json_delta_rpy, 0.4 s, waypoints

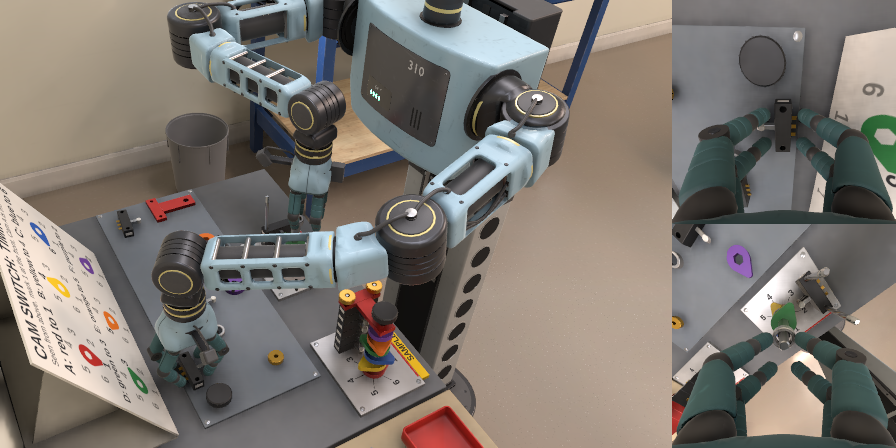R 303 10 132, 0 -1 -100, -72 -70 1, 21, tips 19 -19 131, 19 19 131, -19 16 130, -19 -15 130. L 585 104 28, 0 -1 -100, 100 -9 0, 28, tips 18 22 131, 19 -22 131, -19 -22 131, -19 22 131. Camera 853 699 887, -50 -56 -65, -79 60 9

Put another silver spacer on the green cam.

{"right": {"position": {"x": 0.0, "y": 0.0, "z": -4.0}, "rotation": {"roll": 0.4, "pitch": -0.3, "yaw": 0.6}, "grip": 0.06, "thumb": {"thumb_x": 0.0, "thumb_y": 1.9, "thumb_z": -0.4}, "index": {"index_x": 0.0, "index_y": -3.1, "index_z": -0.7}, "middle": {"middle_x": 0.0, "middle_y": 0.0, "middle_z": 0.1}, "ring": {"ring_x": 0.0, "ring_y": -0.1, "ring_z": 0.6}}, "left": {"position": {"x": -0.1, "y": 0.5, "z": 0.8}, "rotation": {"roll": 0.4, "pitch": 0.4, "yaw": 0.6}, "thumb": {"thumb_x": 0.0, "thumb_y": -0.3, "thumb_z": 0.0}, "index": {"index_x": 0.0, "index_y": 0.2, "index_z": -0.9}, "middle": {"middle_x": 0.0, "middle_y": -0.1, "middle_z": -0.1}, "ring": {"ring_x": 0.0, "ring_y": -1.1, "ring_z": -0.6}}}
